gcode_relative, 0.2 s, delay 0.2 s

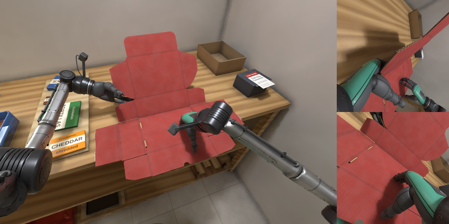R 432 -52 872, -7 -1 -100, 94 34 -7, 96, tips 15 -12 123, 21 106 124, 4 105 126, -13 107 122, -28 104 102. L 557 178 961, -38 -92 -1, -69 28 66, 96, tips 15 12 123, 21 -105 124, 4 -107 126, -13 -107 122, -28 -104 102. Base. Head 3 43. Camera 113 4 1344, 68 3 -73, 5 -100 0

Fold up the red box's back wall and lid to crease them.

T2 G91 G1 X-14.2 Y-5.2 Z2.6 A0.3 B-5.8 C-3.4 S96.0
